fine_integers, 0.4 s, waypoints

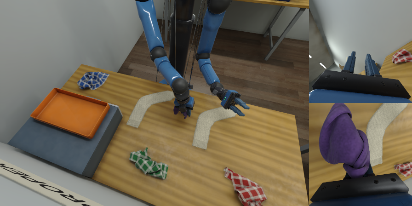R 558 211 115, 3 30 -95, 0 95 30, 17. L 532 459 236, 76 53 37, 51 -13 -85, 31. Base. Camera 1004 201 885, -50 -21 -84, -33 94 -4
55846,21072,11464,67,30776,4698,1680,53183,45856,23640,-12274,3480,-11917,3085,0,0,0

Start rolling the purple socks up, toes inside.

55315,23123,9491,45,30761,4639,1238,53181,45850,23649,-12269,3467,-11935,3085,7,-7,-3
